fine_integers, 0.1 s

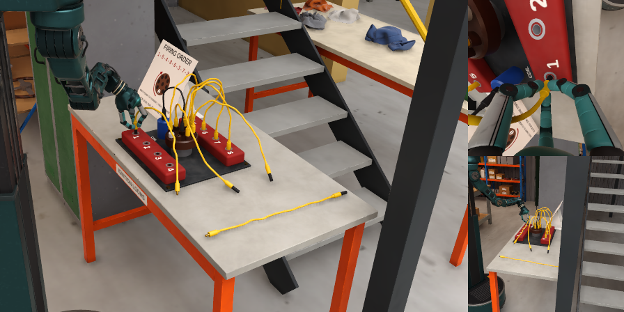R 263 495 957, 23 17 -96, -92 35 -16, 10, tips 0 -13 151, 11 6 151, -12 7 151. Base. Camera 270 -1473 1952, 17 85 -50, 99 -16 6
26298,49510,95694,-16474,23296,157,958,0,-1285,15091,1057,610,15105,-1231,711,15086,0,0,0

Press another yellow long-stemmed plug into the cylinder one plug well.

26256,49433,94981,-16476,23294,148,1907,0,1113,13592,-1938,-1087,12607,1770,-990,12694,-23,0,-2
